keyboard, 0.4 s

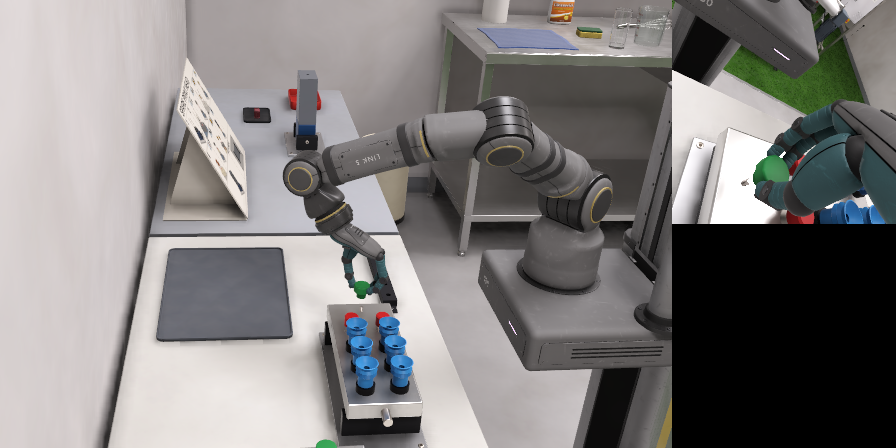R 82 683 1139, 0 100 0, 93 0 -36, 20, tips 13 22 104, 20 54 105, 5 55 105. Base. Camera 812, 2 45 89, 100 -5 0

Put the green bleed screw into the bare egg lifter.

> d2 f12 x15
